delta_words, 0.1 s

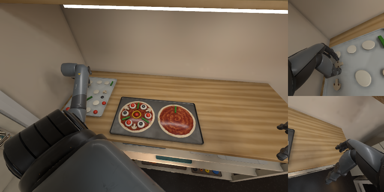R 446 358 129, 0 100 0, 71 0 71, 96, tips 17 -13 122, 29 106 123, 6 107 125, -18 107 121. L -416 546 612, 0 100 -1, 31 -1 -95, 13, tips 16 -27 123, 25 -67 124, 6 -45 67, -13 -41 59. Base. Head 38 48. Camera 1452, 0 74 67, 100 0 0

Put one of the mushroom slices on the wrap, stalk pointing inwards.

R right 0 L right 39 up 10 near 2 cw 2 close 13t500495499i499504499m500500500r500500500 B500500500 E500500
